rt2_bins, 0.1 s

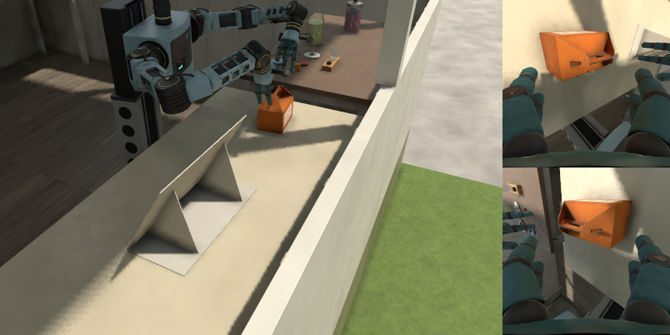R 473 -62 214, 6 64 -76, -7 -76 -65, 112, tips 19 -66 132, 19 66 131, -19 66 132, -19 -67 131. L 490 149 213, -6 -64 -76, -7 -76 64, 112, tips 19 66 131, 19 -66 131, -19 -66 131, -19 67 131. Base. Camera 780 -1515 905, -20 79 -58, 97 25 1

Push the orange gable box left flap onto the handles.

1 128 128 128 128 128 128 0 128 128 128 128 128 128 128 128 128 128 128 128 128 128 128 128 128 128 0 128 128 128 128 128 128 128 128 128 128 128 128 128 128 128
